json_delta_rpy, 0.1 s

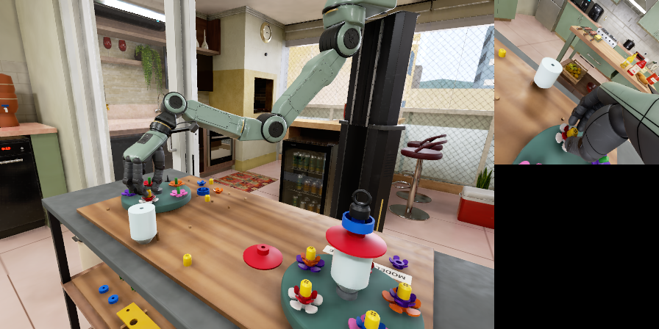R 767 104 84, 0 0 -100, 79 61 0, 20, tips 20 37 149, 31 76 150, 8 76 150, -13 48 79. Base. Camera 725 826 345, -33 -91 -26, -94 33 3

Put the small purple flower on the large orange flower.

{"arm": {"position": {"x": -6.8, "y": 5.9, "z": 7.9}, "rotation": {"roll": 0.0, "pitch": 0.0, "yaw": 0.2}}}
